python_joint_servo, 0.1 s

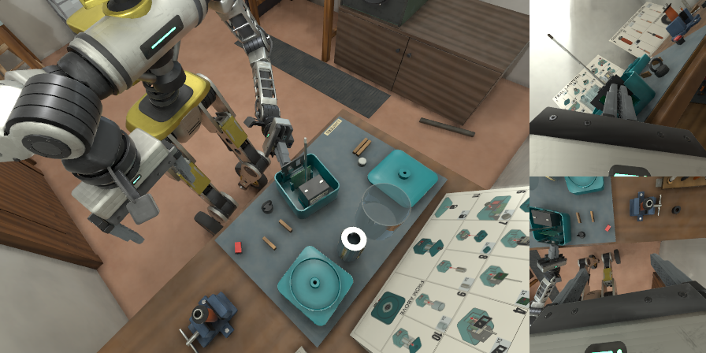R joints -21 130 37 108 -52 87 -142, 374 -278 325, 0 0 -100, 0 -100 0, 110. L joints -2 27 -47 106 -139 -18 -86, 399 1 70, 74 -65 18, -20 -47 -86, 4. Torso joints 400. Base. Camera 648 -292 707, -37 32 -87, 81 57 -14
right.servo_j([-0.361, 2.269, 0.648, 1.894, -0.904, 1.523, -2.482])
right.gripper.move(0.110)
left.servo_j([-0.041, 0.476, -0.813, 1.850, -2.424, -0.308, -1.498])
left.gripper.move(0.004)
torso.move(0.400)
base.move(0.000, 0.000, 0.000)

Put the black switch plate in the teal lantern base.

left.servo_j([-0.032, 0.477, -0.827, 1.829, -2.428, -0.327, -1.490])
left.gripper.move(0.000)
